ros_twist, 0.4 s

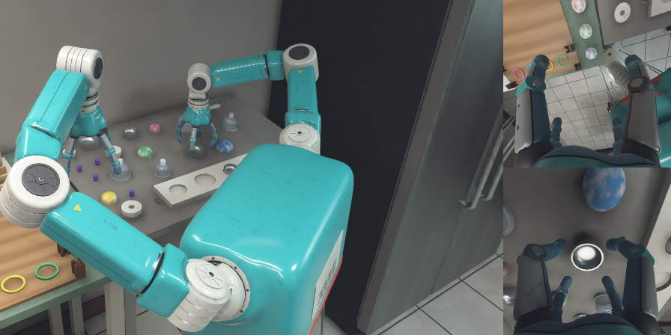R 426 -463 46, 0 0 -100, -28 96 0, 75, tips 0 -44 123, 44 0 123, 0 44 123, -45 0 123. L 412 75 301, 0 0 -100, 0 -100 0, 126, tips 0 73 123, 73 0 123, 0 -73 123, -73 0 123. Base. Camera -249 913 1023, 27 -78 -57, -91 -39 10

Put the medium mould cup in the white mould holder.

right_twist: {linear: {x: 0.000, y: -0.002, z: -0.019}, angular: {x: 0.00, y: 0.00, z: 0.00}}
right_gripper: {position: 0.069}
right_thumb: {thumb_x: 0.000, thumb_y: 0.013, thumb_z: 0.000}
right_index: {index_x: -0.013, index_y: 0.000, index_z: 0.000}
right_middle: {middle_x: 0.000, middle_y: -0.013, middle_z: 0.000}
right_ring: {ring_x: 0.013, ring_y: 0.000, ring_z: 0.000}
left_twist: {linear: {x: 0.000, y: 0.000, z: 0.000}, angular: {x: 0.00, y: 0.00, z: 0.00}}
left_gripper: {position: 0.126}
left_thumb: {thumb_x: 0.000, thumb_y: 0.000, thumb_z: 0.000}
left_index: {index_x: 0.000, index_y: 0.000, index_z: 0.000}
left_middle: {middle_x: 0.000, middle_y: 0.000, middle_z: 0.000}
left_ring: {ring_x: 0.000, ring_y: 0.000, ring_z: 0.000}
cmd_vel: {linear: {x: 0.000, y: 0.000}, angular: {z: 0.000}}
